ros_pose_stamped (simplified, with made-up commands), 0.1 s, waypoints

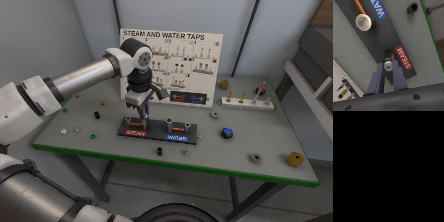R 632 147 93, 1 0 -100, -97 26 -1, 16. Base. Head 8 46. Camera 250 12 516, 69 10 -72, 15 -99 0
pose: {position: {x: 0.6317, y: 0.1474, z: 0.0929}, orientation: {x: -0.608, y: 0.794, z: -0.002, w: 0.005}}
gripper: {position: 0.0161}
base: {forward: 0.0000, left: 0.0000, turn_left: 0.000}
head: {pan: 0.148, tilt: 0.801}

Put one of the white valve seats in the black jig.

pose: {position: {x: 0.6318, y: 0.1480, z: 0.0907}, orientation: {x: -0.608, y: 0.794, z: -0.002, w: 0.005}}
gripper: {position: 0.0063}
base: {forward: -0.0001, left: 0.0000, turn_left: 0.000}
head: {pan: 0.144, tilt: 0.801}
